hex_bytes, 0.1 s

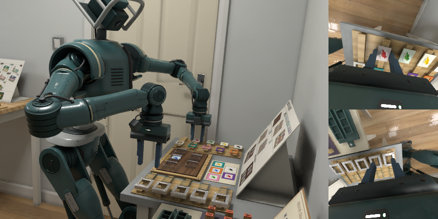R -24 372 910, -1 100 -1, -96 0 29, 43. L 182 456 1434, 0 100 1, 95 1 -31, 33. Base. Camera 1282, 1 22 98, 100 -6 0

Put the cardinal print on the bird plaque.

8008008008008008009BE8007FE7D2800800800C09800800800
